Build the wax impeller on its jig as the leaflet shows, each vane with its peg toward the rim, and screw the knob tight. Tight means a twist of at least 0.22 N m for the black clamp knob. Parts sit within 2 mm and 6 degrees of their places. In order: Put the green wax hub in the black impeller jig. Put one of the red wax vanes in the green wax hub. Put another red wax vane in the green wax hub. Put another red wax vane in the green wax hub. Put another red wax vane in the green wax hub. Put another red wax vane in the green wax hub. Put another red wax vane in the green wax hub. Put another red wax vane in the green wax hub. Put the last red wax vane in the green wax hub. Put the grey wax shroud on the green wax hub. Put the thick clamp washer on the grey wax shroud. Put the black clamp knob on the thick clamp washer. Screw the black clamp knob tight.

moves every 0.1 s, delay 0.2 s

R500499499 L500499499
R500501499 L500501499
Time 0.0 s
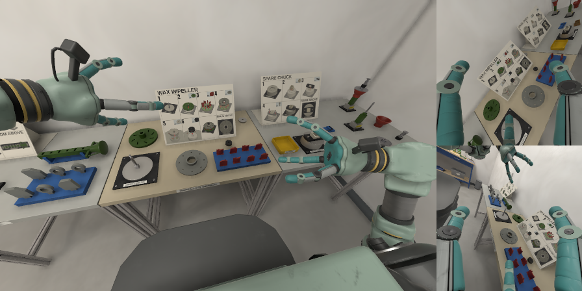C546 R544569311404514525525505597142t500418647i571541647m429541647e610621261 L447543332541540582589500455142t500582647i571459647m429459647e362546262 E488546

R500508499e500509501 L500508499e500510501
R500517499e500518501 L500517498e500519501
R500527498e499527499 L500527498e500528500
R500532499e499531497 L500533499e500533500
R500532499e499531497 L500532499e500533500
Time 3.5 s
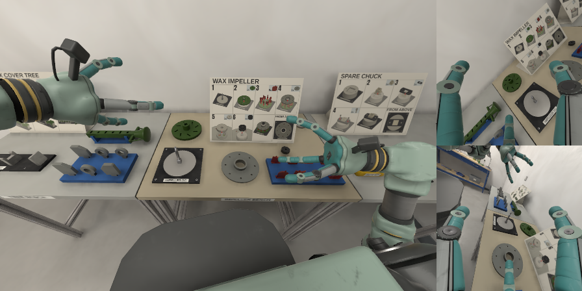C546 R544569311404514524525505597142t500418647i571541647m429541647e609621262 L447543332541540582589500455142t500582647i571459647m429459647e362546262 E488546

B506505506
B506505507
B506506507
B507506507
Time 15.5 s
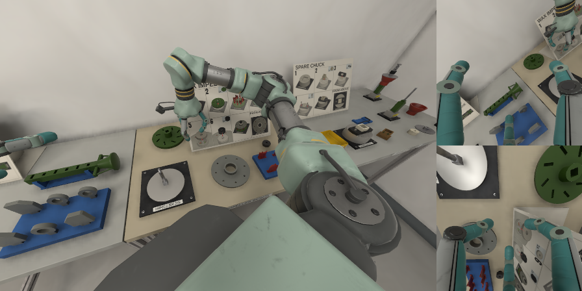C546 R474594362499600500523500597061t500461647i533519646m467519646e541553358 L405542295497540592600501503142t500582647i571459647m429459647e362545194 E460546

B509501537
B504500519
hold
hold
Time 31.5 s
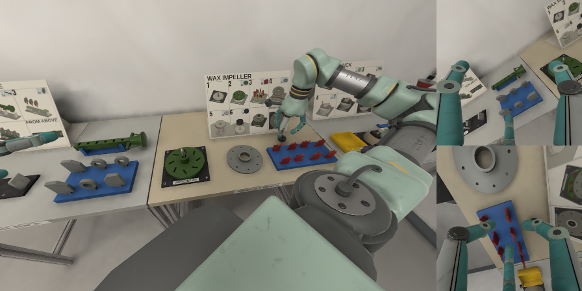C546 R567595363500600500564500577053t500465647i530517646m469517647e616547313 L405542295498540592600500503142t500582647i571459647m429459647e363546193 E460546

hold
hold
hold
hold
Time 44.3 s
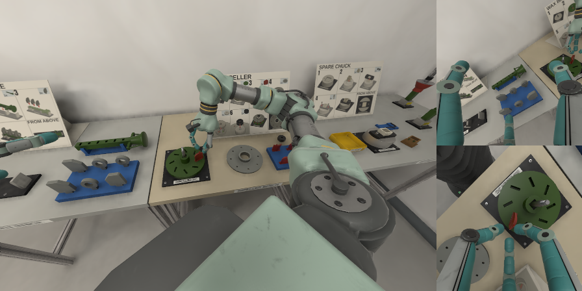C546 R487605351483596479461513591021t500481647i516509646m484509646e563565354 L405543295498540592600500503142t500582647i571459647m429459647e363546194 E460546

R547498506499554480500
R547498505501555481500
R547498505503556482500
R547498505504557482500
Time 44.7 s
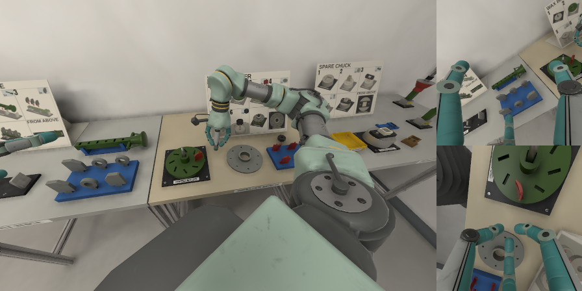C546 R501604353493598483518518597021t500481647i516509646m484509646e571562351 L405542295498540592600500502142t500582647i571459647m429459647e363546194 E460546

R547498506505557483500
R547498506507557484500
R547498506509557485500
R547498505510557485500
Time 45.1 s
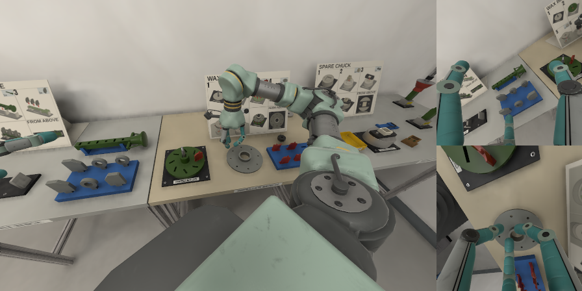C546 R515604355503599488572506569021t500481647i516509646m484509646e579560348 L405542295498540592600500502142t500582647i571459647m429459647e363545194 E460546

R547498505511556486500
R547498505513556487500
R547498505514556487500
R547498505516556488500
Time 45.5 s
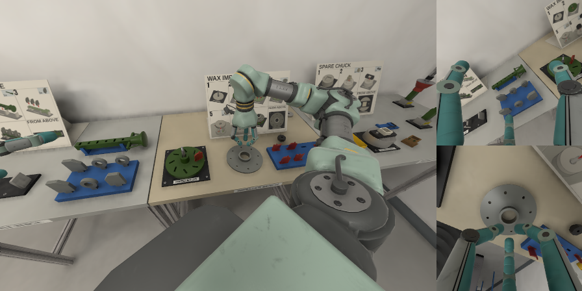C546 R530604357514599493598488517021t500481647i516509646m484509646e587558344 L405542296498540592600500502142t500582647i571459647m429459647e363546194 E460546

R547498505517556489500
R547499506519555490500
R547498506521555490500
R547499505522554491500
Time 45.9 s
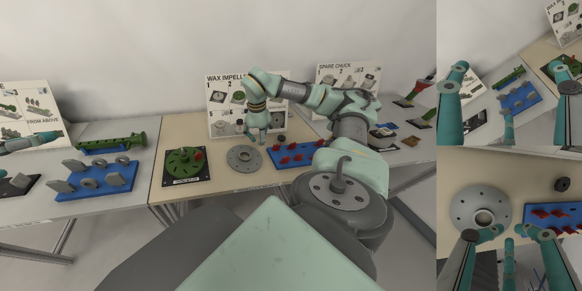C546 R544603359524597498588478457021t500481647i516509646m484509646e595556338 L405542296498540592600500502142t500582647i571459647m429459647e363546194 E460546

R546499505523553492500
R543501505522549493500
R538504504520543494500
R527510502515531496500
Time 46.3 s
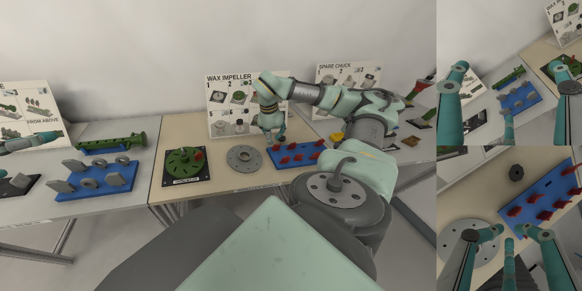C546 R559603361534594503548486413021t500481647i516509646m484509646e602553332 L405542296498540592600500502142t500582647i571459647m429459647e363546194 E460546

R516515501510519498500
R508513500
R503508499
hold
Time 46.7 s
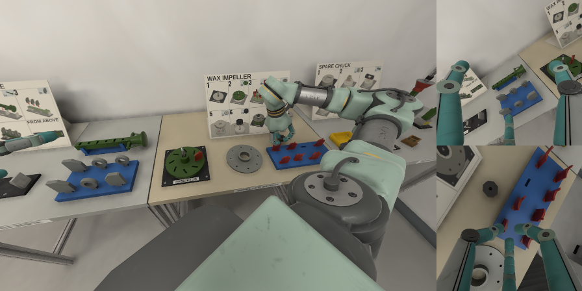C546 R567606362540592506517499401021t500481647i516509646m484509646e606551328 L405542296498540592600500503142t500582647i571459647m429459647e363546194 E460546

hold
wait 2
R500503498
R500509498500500499500
R500517498
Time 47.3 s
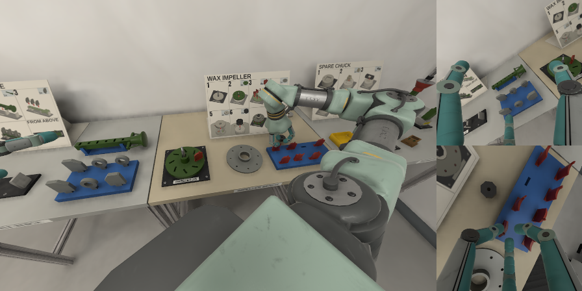C546 R568608362540591506515500401021t500481647i516509646m484509646e607551327 L405542296498540592600500503142t500582647i571459647m429459647e363546194 E460546

R500523498
R500523498
R500520498
R500513498
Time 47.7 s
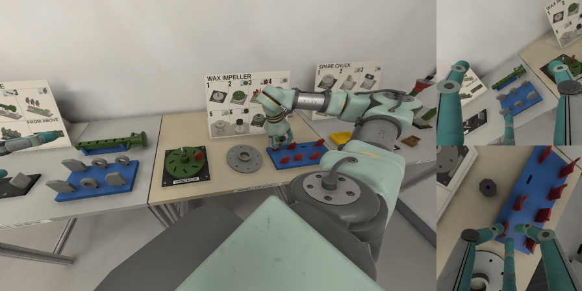C546 R568612362541591506515500401021t500481647i516509646m484509646e606552328 L405542296498540592600500503142t500582647i571459647m429459647e363546194 E460546

hold
hold
hold
hold
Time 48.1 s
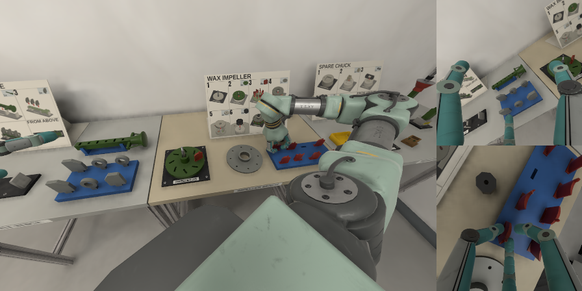C546 R568617362541591506515500401021t500481647i516509646m484509646e606553328 L405542296498540592600500503142t500582647i571459647m429459647e363546194 E460546

Rt500505499i497498500m503498500
Rt500506499i496498500m504498500
Rt500505500i496498500m504498500
Rt500504500i496498500m504498500
Rt500504500i496497500m504498500
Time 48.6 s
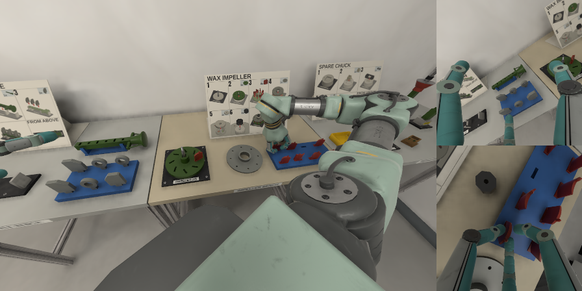C546 R568618362541591506515500401015t500485646i514508647m486508646e606553328 L405542296498540592600500503142t500582647i571459647m429459647e363546194 E460546

Rt500505500i496497500m504497500
Rt500501499i499499499m501499499
Rt500504498i495497497m505497497
Rt500507495i491495494m508494494
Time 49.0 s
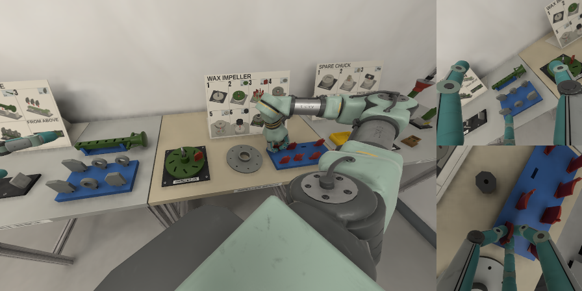C546 R568618362541591506515500401009t500488647i511507647m490507647e606553328 L405542296498540592600500503142t500582647i571459647m429459647e363546194 E460546

Rt500509496i490494494m510493494
R501497499t500509496m508494495
R500491499t500509496i494493496
R499483499500499500500t500508496i495493496m506494496
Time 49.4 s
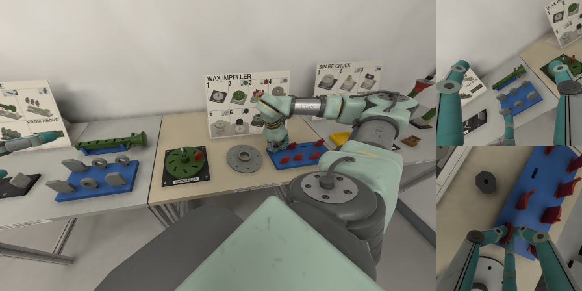C546 R568618362541591506515500401004t500489646i507506645m492506645e606553328 L405542296498540592600500503142t500582647i571459647m429459647e363546194 E460546

R494471497498494501500
R486463495494487503500
R472467491489475506500
R458477488485463508500t500509495i496493496m505493496
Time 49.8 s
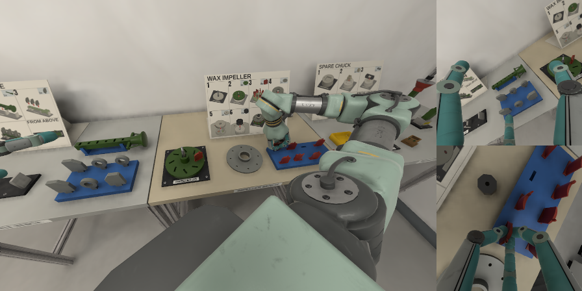C546 R567615362541591506516500401004t500489646i507506645m493506645e606552328 L405542296498540592600500503142t500582647i571459647m429459647e363546194 E460546

R449487485483454510500
R444492484483450511500
R443494483485447511500
R442495483487446512500i497493497m504493496
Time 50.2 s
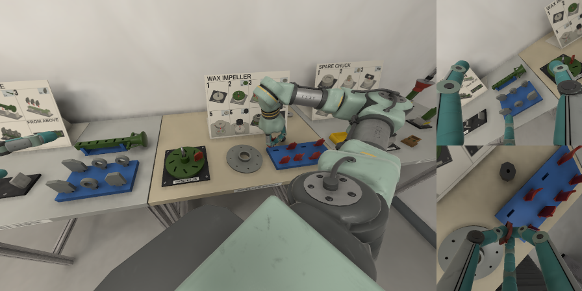C546 R557606359532595506547490412003t500488646i507505645m493505645e603553331 L405542296498540592600500503142t500582647i571459647m429459647e363546194 E460546

R442495483489445512500
R442495483490445513500e475507520
R442495483493445513500
R442495483495445513500t500510495i497493498m503493497
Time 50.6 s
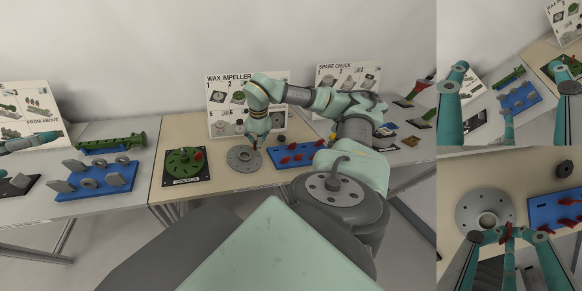C546 R539605355517598505587487453004t500488646i507505645m493505645e597556337 L405542296498540592600500503142t500582647i571459647m429459647e363546194 E460546

R442496483497445513500
R442496483499445514500
R442496483501445514500
R442495483504445515500
